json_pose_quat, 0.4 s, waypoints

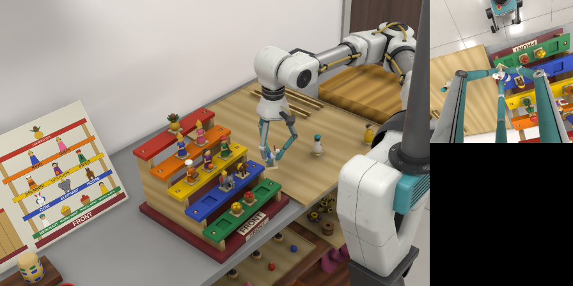R 426 -149 188, 5 0 -100, 74 68 4, 18, tips 0 -15 198, 14 7 198, -14 8 198. Base. Camera -304 687 1028, 62 -54 -57, -70 -71 -9
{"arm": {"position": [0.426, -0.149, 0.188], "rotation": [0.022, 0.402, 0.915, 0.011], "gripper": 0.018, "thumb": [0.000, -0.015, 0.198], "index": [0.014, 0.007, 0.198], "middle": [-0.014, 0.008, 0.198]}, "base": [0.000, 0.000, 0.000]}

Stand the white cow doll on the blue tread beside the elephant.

{"arm": {"position": [0.473, -0.020, 0.234], "rotation": [0.037, 0.552, 0.833, 0.028], "gripper": 0.003, "thumb": [0.000, -0.012, 0.198], "index": [0.007, 0.004, 0.196], "middle": [-0.007, 0.005, 0.196]}}
